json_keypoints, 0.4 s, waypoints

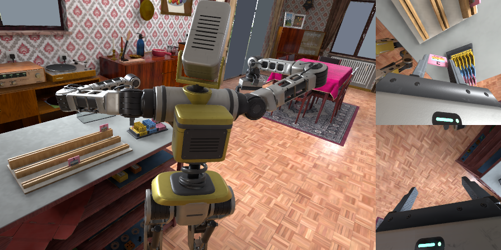R 350 -356 270, 0 0 -100, 0 100 0, 110. L 385 227 138, 3 0 -100, 100 -5 3, 47. Base. Camera -728 207 684, 87 -21 -44, -19 -98 10
{"right": {"points": [349.7, -356.0, 390.3, 349.7, -421.0, 270.3, 349.8, -291.0, 270.3]}, "left": {"points": [380.6, 227.1, 258.2, 418.3, 225.4, 139.4, 351.1, 228.8, 137.1]}, "base": [0.0, 0.0, 0.000]}

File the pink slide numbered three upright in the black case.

{"left": {"points": [402.8, 204.9, 258.9, 438.8, 214.3, 140.7, 378.4, 198.3, 137.5]}}
